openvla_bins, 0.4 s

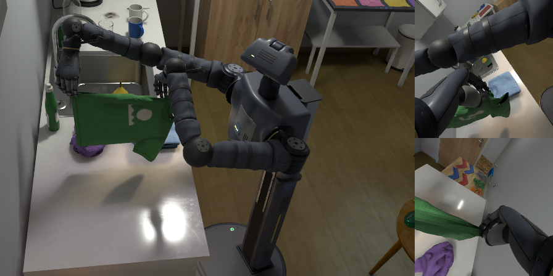R -474 -167 1737, -11 74 66, 1 67 -74, 0, tips 16 47 121, 21 60 126, 4 56 125, -12 51 122, -27 53 110. L -144 -158 1827, -12 74 66, 26 67 -70, 0, tips 17 -46 122, 22 -59 126, 5 -55 125, -12 -50 122, -28 -52 109. Base. Camera 1434, 11 -74 -66

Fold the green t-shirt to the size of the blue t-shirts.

128 126 127 128 128 128 0 128 128 128 128 128 128 128 128 128 128 128 128 128 128 128 128 126 127 128 128 128 0 128 128 128 128 128 128 128 128 128 128 128 128 128 128 128 128 128 128
